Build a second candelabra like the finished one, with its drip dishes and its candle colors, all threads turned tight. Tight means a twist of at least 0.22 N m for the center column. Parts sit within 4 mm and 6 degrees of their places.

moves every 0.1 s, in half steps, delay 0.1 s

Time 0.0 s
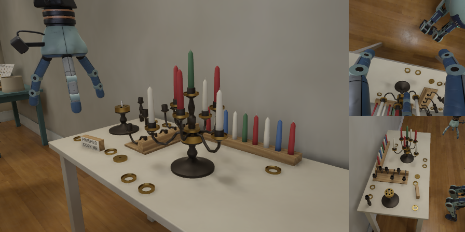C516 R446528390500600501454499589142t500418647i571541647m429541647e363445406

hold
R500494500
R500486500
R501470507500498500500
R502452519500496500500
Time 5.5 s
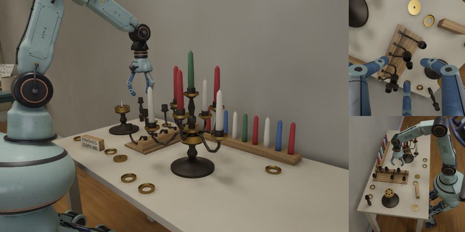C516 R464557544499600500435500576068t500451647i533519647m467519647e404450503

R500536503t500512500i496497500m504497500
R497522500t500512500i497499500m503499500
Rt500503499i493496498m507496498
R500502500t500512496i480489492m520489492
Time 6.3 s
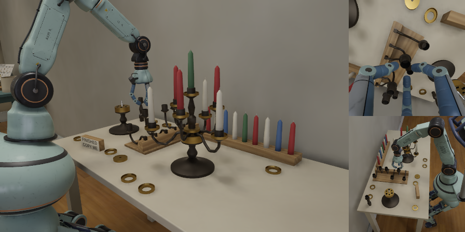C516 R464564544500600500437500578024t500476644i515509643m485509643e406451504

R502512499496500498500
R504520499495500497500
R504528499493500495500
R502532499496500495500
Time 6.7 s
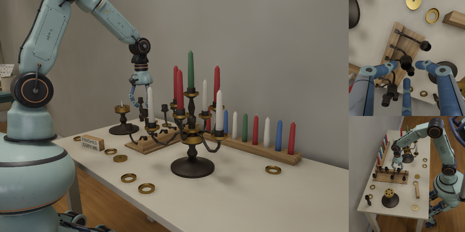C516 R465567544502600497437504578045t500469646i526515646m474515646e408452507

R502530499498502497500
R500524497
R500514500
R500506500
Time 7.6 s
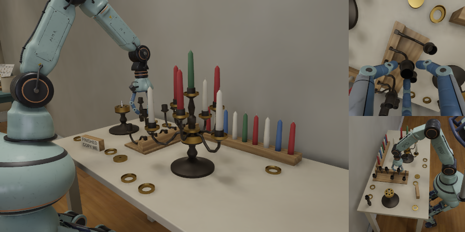C516 R465574544504600495438506578042t500471646i525514646m475514646e410454509

Rt500505500i496498500m504498500
Ri496498500m504498500
Rt500504500i496498500m504498500
Rt500505500i496498500m504498500
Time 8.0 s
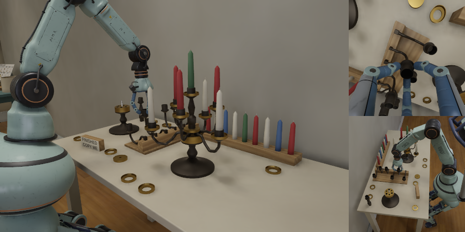C516 R465574544504600495438506578031t500477646i521512646m479512646e410454509

Ri496498500m504498500
Rt500499500i496498500m504498500
Rt500499500i501500500m501499500
Rt500506498i494496497m506496497
Rt500513495i487492493m512493493
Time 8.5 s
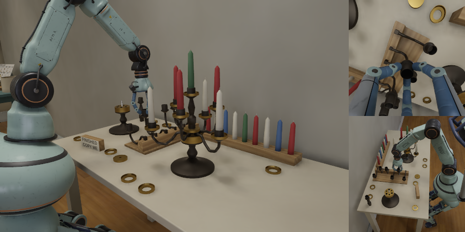C516 R465574544504600495438506578024t500480647i518511646m483510646e410454508

hold
R500492500
R498482501t500510496
R498466501t500511495i487492493m512493494
R498456501t500510496i488493494m511494495
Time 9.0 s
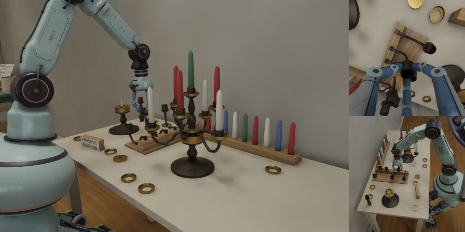C516 R465570544504600495438506578024t500480646i518511646m483510646e408453507

R500460503t500511495i487492493m512493494
R501472502t500512495i485492493m514492493
R500486500t500514494i484491492m515491492
Ri483490491m516491491
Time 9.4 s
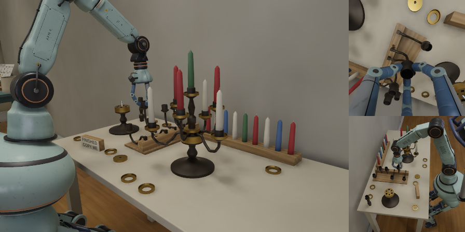C516 R465564544504600495438506578023t500481646i518511646m484510646e406451505

hold
hold
R500494500
R497486502
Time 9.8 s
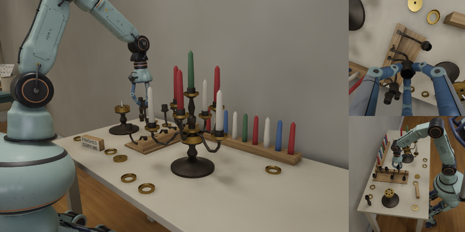C516 R465563544504600495438506578023t500481646i518510646m484510646e405451505

R488474514500498500500
R477464526500496500500
R461456544500494500500
R448450560500494500500
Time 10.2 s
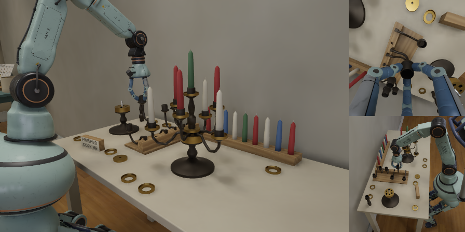C516 R460556550504600496436506576023t500481646i518510646m484510645e401449504

R437448576501492502500
R428448583501492502500t500514493i482491491m515490492
R426448587501492502500
R425448588501492502500
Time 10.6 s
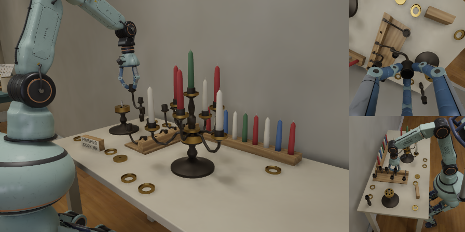C516 R445545567504600496431506572023t500481646i517511646m484510646e396448504

R425454588501490502500
R423458590502490503500
R422468591502490503500
R420480592501492502500
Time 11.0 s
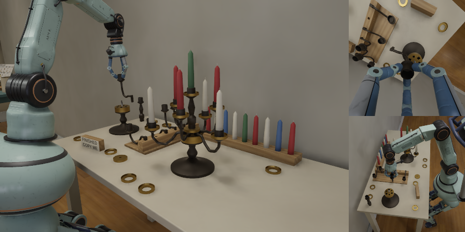C516 R428536586504600497426505567023t500481646i517511646m483510646e395450510

R422494591501492502500
R425508586501492502500
R440518569501492502500
R454526552502494503500
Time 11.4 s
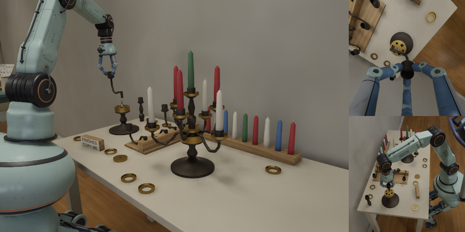C516 R414536602504600497423505563023t500481646i517511646m483510646e394454520

R474528531
R487526516
R497518505
R500512500
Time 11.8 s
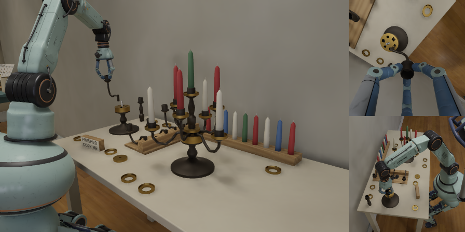C516 R409542609503600498422503562023t500481646i517511646m483510646e393459527

hold
R500502500m516491491
hold
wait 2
R500502497
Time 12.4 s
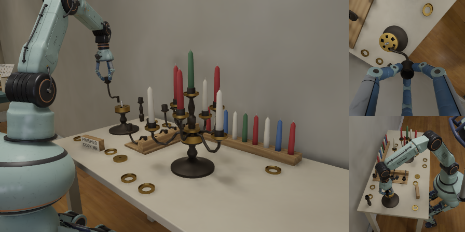C516 R409543609502600498422503562023t500481646i517511646m484510646e393459527

R499506496
R499510493
R499510493
R499508496
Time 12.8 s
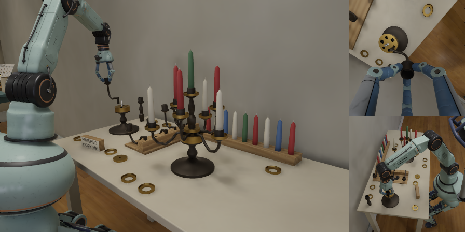C516 R409545607502600498422503562023t500481646i517511646m484510646e393458527

R499508498
R499508498
R499508498
R500506500
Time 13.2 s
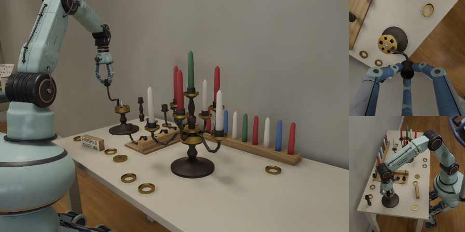C516 R408547607502600498422503562023t500481646i517511646m484510646e393458527

R501504502
R502504503
R502506499
R500508497
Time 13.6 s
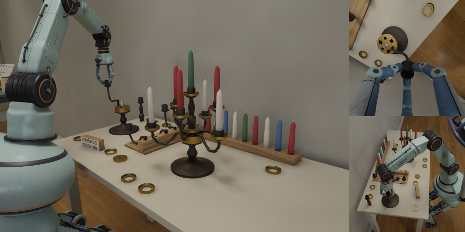C516 R409548607502600498422503562023t500481646i517511646m484510646e393459527

R500508497
R500510497
R502510499
R502510499
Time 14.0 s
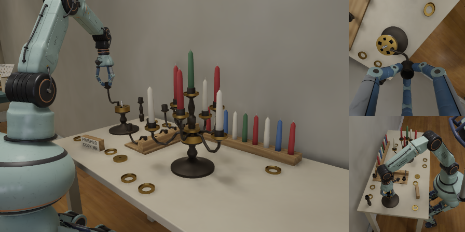C516 R409550607502600498422503562023t500481646i517511646m484510646e393459528

R500510500
R500510500
R500508500
R500506500
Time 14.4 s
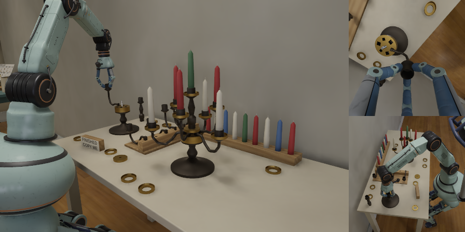C516 R409553607502600498422503562023t500481646i517511646m484510646e393459528

Ri482491491m516492492
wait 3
Rt500512494i485492492m514492493
Rt500505498i493497498m506497498
Rt500499500i501500500m499500500
Rt500497500i502501500m498501500
Rt500495500i504502500m496502500
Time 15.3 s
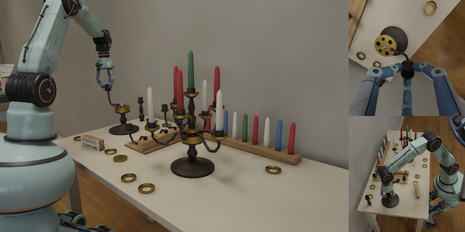C516 R409553607502600498422503562027t500480646i519513647m482512646e393460528

Rt500492500i506503500m494503500
Ri507502500m494503500
Ri504501500m496501500
Rt500496500i503501500m496501500
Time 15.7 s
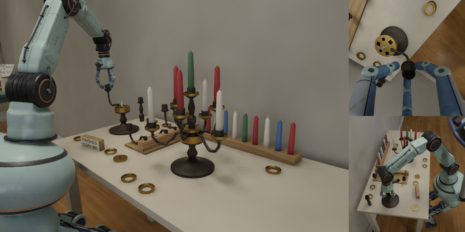C516 R409553607503600498422503562041t500472646i525515647m476515646e393460528

R500494500m497501500
R500484500
R503472498
R511464494
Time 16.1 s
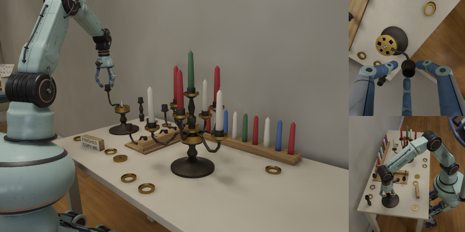C516 R409550607503600498422503562045t500470646i526516647m474515646e393459527

R529464485
R548470474
R571486461
R591504450500502500500
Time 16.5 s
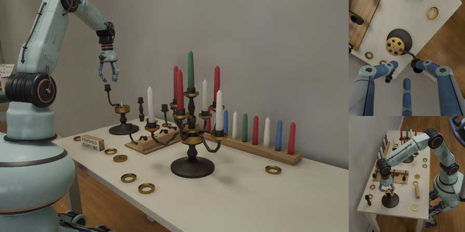C516 R419544601502600498422503562045t500469646i527516647m473515646e396456522

R604516445
R609522441500502500500
R611522440501502502500
R609522438
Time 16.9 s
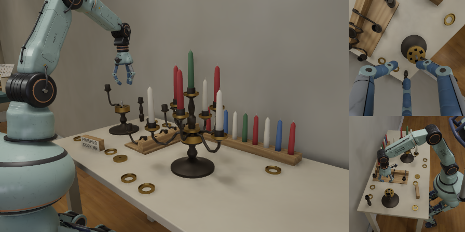C516 R443548588501600499423501563045t500469646i527516647m473515646e402456518

R611522440500502500500
R612524439
R611524440500502500500
R607524442
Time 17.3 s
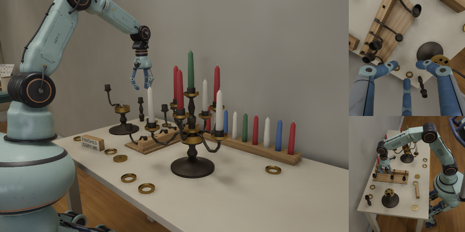C516 R467553575500600500423500564045t500469646i527516647m473515646e412458517

R595530449499502498500
R580538456499502498500
R556538471
R535538480502502499500
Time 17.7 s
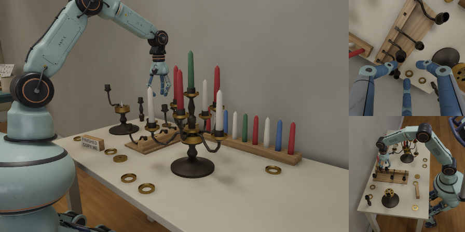C516 R485560566500600500424500565045t500469646i527516647m473515646e422464517

R517530492
R505522496
R500512500499500498500
hold
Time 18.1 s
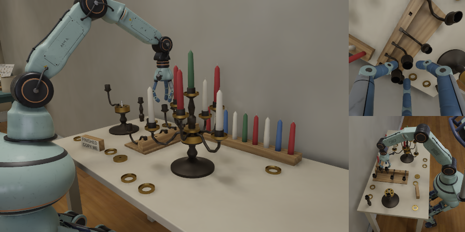C516 R487565564500600500424500565045t500469646i527516647m473515646e424465518

hold
R498504501499500498500
R497510502496500495500
R496518501493500495500
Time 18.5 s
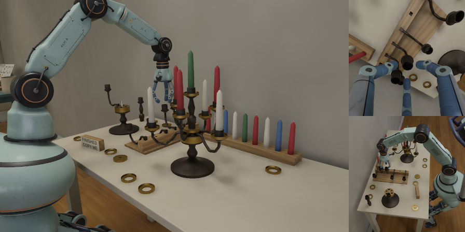C516 R487566565502600499424502566045t500469646i527516647m473515646e424466518

R496526501493500495500
R498530501
R500530500499502498500
R500522500
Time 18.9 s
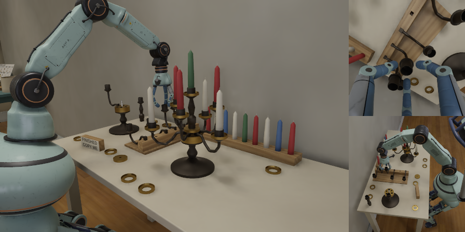C516 R486572565504600496425506566045t500469646i527516647m473515646e424467520

R500514500
hold
hold
Rt500504500i496497500m504498500
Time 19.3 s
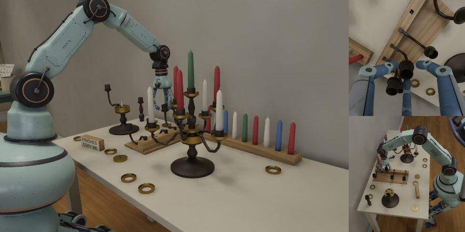C516 R486574565504600495425506566045t500469646i527516647m473515646e425468521

hold
Rt500504500i496497500m504498500
Rt500504500i495498500m504498500
Rt500504500i495498500m504498500
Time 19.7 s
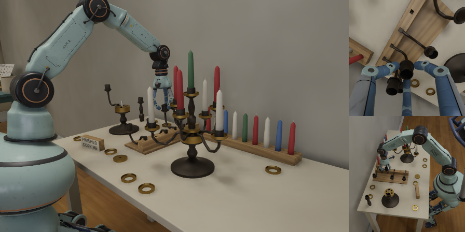C516 R486574565504600495425506566036t500474646i522513647m478513646e425468521

Rt500504500i495498500m504498500
R500502500t500504500i496497500m504497500
Rt500504500i496497500m504497500
Rt500499500i500499500m504497500
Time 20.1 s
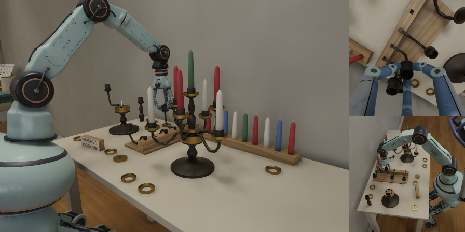C516 R486574565504600495425506566026t500478647i518511647m482510647e425468521

R500500500t500501500i498499499m501500500
Rt500506498i492495496m506496497
Rt500512495i485491492m512493493
R500498500t500515493i481489489m517490490
R500492500i482489490
R498482501
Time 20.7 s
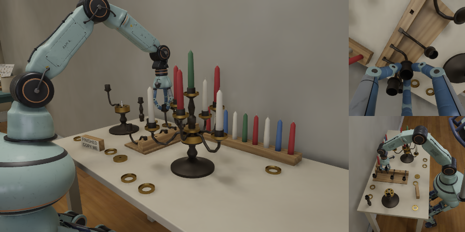C516 R487574565504600495425506566023t500479646i517510646m484509646e425468521

R498466501m515491492
R498456501t500512495i485491492m513493493
R498460501t500510496i487492494m511494495
R500472500t500512495i486490492m513493493
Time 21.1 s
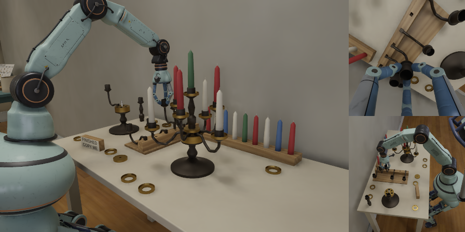C516 R486566565504600496425506566023t500479646i516510646m484509646e423465519

R501484502t500513494i484489491m515492492
R500494500t500514493i483489490m516491491
Rt500514494
hold
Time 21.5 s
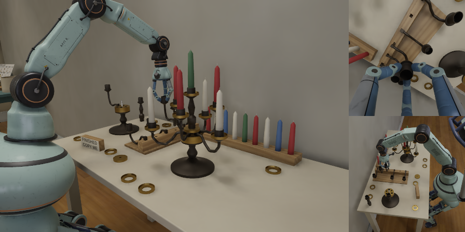C516 R486564565504600496425506566023t500479646i516510646m484509646e422465519

R500498500
R500494500
R498486501499502498500
R493478508499508498500
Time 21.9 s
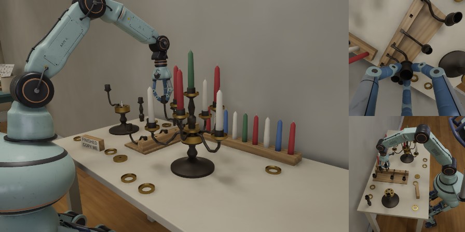C516 R486564565504600495425506566023t500479646i516510646m484509646e422465519

R487474516500518500500
R477470526503532500500
R469468535504542499500i484488491
R460468542503552500500
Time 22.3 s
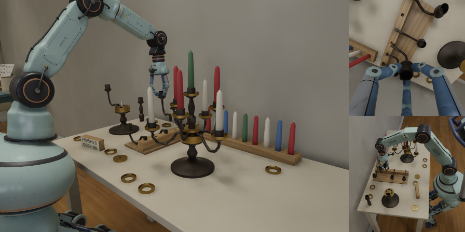C516 R481557570504600496442506581023t500479646i516510646m484509646e419463519

R456472548503558500500
R456474551503562500500
R455474549503562500500
R453474550504562499500
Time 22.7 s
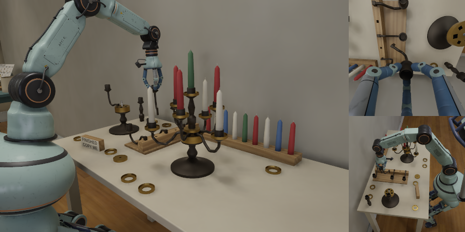C516 R471551581502600496484504599023t500479646i517509646m484509646e415463522

R453476550503562500500
R453474550503562500500
R455474549503562500500
R455474549503564500500
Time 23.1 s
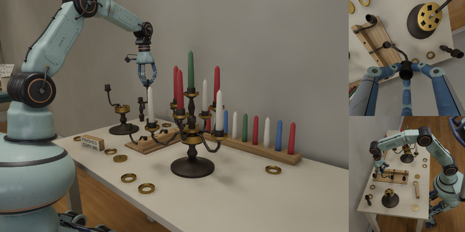C516 R462546591501600497525502597023t500479646i517509646m484509646e412463524

R456476551501562502500
R456478548501558502500
R459480545503556500500
R467492536503546500500
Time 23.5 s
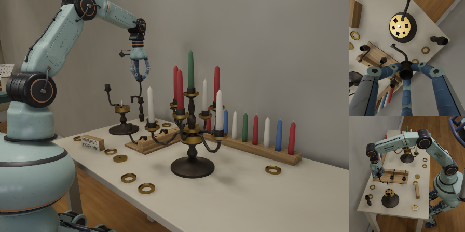C516 R452540602499600498568502573023t500479646i517509646m484509646e409465529

R476504527501534502500
R485514517501520502500
R492518506501510502500
R497516502
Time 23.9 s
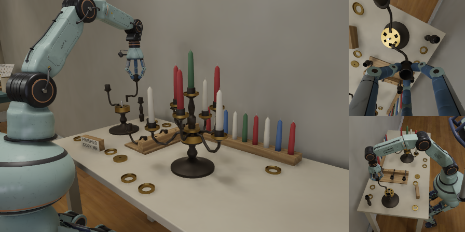C516 R448543606498600499580502560023t500479646i517509646m484509646e409467531

R498512501t500515493m515492492
R500506500
hold
hold
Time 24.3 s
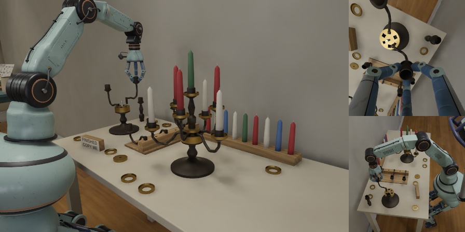C516 R448545607498600499580502559023t500479646i517509646m484509646e409467532

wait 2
R498500501
R498500504
R498504504
R498508501
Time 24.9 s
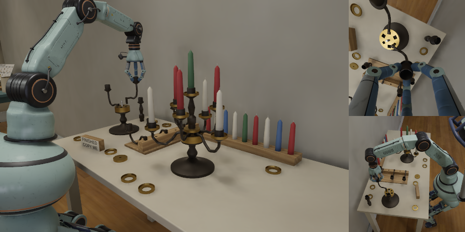C516 R448545607498600499580502560023t500479646i517509646m484509646e409467532

R500508500
R498506501
R499504498
R502504496
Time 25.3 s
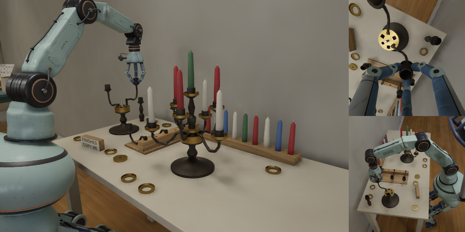C516 R447547607498600499580502560023t500479646i517509646m484509646e409468532

R502504496
R500506500
R498508501
R500510500
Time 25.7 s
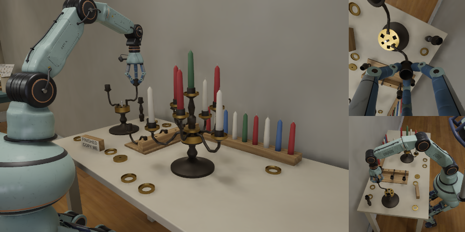C516 R448548607498600499580502560023t500479646i517509646m484509646e409468532

R502510499
R502510499
R500510500
R500510500
